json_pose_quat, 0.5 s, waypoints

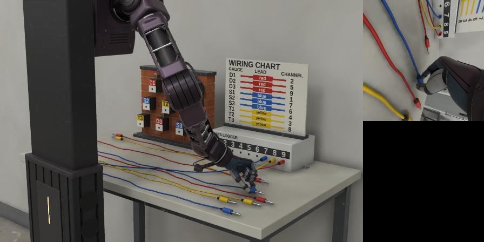R 291 -396 19, 5 -64 -76, 100 8 0, 3, tips 13 28 104, 13 50 106, 6 37 56, -8 34 50, -18 34 45. Base. Camera -913 -1335 561, 68 70 -22, 72 -70 0
{"arm": {"position": [0.291, -0.396, 0.019], "rotation": [0.253, 0.637, 0.690, -0.233], "gripper": 0.003, "thumb": [0.013, 0.028, 0.104], "index": [0.013, 0.050, 0.106], "middle": [0.006, 0.037, 0.056], "ring": [-0.008, 0.034, 0.050], "little": [-0.018, 0.034, 0.045]}, "base": [0.000, 0.000, 0.000]}

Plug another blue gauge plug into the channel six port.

{"arm": {"position": [0.332, -0.338, 0.067], "rotation": [0.302, 0.426, 0.815, -0.250], "gripper": 0.000, "thumb": [0.014, 0.037, 0.102], "index": [0.014, 0.041, 0.103], "middle": [0.006, 0.038, 0.054], "ring": [-0.009, 0.036, 0.049], "little": [-0.018, 0.035, 0.044]}}
